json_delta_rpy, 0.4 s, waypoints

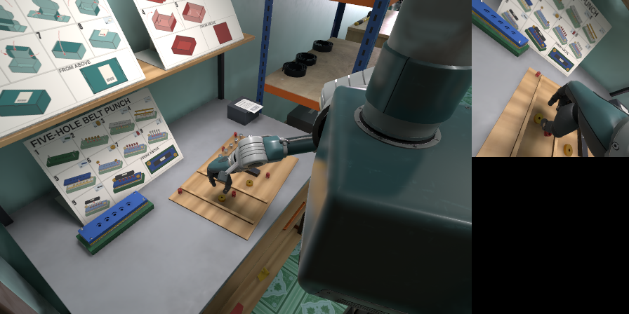R 351 -308 75, 0 0 -100, 93 -36 1, 19, tips 15 23 124, 15 70 126, 6 44 74, -10 40 66, -22 39 60. Base. Camera 141 264 736, 20 -73 -66, -96 -29 3

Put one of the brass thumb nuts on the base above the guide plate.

{"arm": {"position": {"x": -6.8, "y": -4.6, "z": -21.7}, "thumb": {"thumb_x": 0.0, "thumb_y": -0.5, "thumb_z": 0.1}, "index": {"index_x": -0.3, "index_y": 0.5, "index_z": 0.1}, "middle": {"middle_x": -0.1, "middle_y": 0.0, "middle_z": -0.4}, "ring": {"ring_x": 0.0, "ring_y": 0.0, "ring_z": 0.3}, "little": {"little_x": 0.2, "little_y": 0.0, "little_z": 0.2}}, "base": {"forward": -0.4, "left": -0.5, "turn_left": 0.0}}
